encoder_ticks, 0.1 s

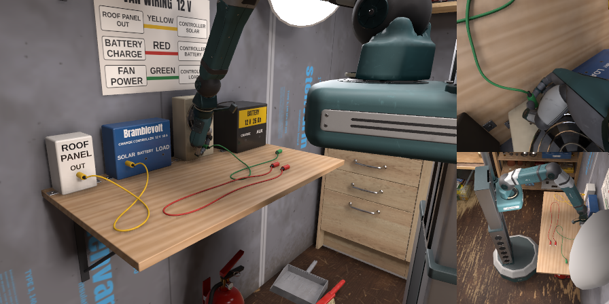R joints 25 59 89 13 -118, 594 -291 38, 25 -70 -66, 16 71 -69, 3, tips 19 34 106, 19 58 108, 7 46 63. Torso joints 786. Base. Camera 32 614 322, 44 -85 -27, -89 -46 1
2334,2723,3059,2195,707,3,19,34,106,19,58,108,7,46,63,786,0,0,2048

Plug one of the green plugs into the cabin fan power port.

2334,2724,3055,2196,707,0,19,46,100,21,45,100,7,46,63,786,0,0,2048
